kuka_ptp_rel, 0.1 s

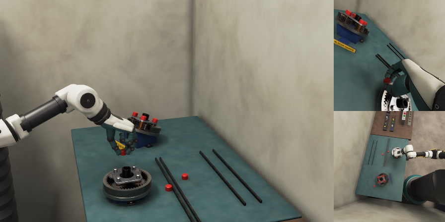R joints 2 29 110 25 -69 8, 464 -352 951, 5 0 -100, 100 3 5, 11, tips 16 34 124, 24 61 125, 6 59 125, -10 42 56, -22 42 51. Torso joints 459. Base. Camera 98 -1492 1491, 39 86 -33, 91 -42 -1

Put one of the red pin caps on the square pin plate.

PTP_REL {A1 -2.96, A2 4.65, A3 1.22, A4 2.06, A5 2.28, A6 3.29}
GRIP(0.0)
